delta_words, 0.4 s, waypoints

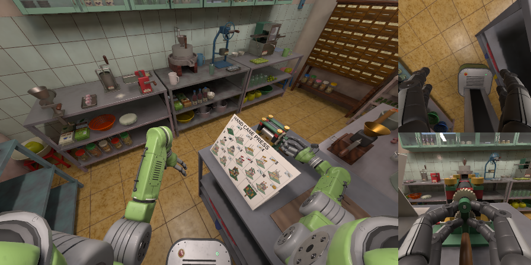R 496 591 493, -46 9 88, 88 0 47, 16, tips 18 -15 145, 18 16 146, -18 11 144, -18 -10 144. L -145 616 323, 0 100 0, 100 0 -1, 126, tips 18 74 147, 18 -74 147, -18 -74 147, -18 74 147. Base. Camera 700, 0 72 69, 100 0 0

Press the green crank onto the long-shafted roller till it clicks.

R left 6 up 1 away 10 tipaway 0 close 15t500531481i501455467m501465477r501534478 L near 1 B500500499
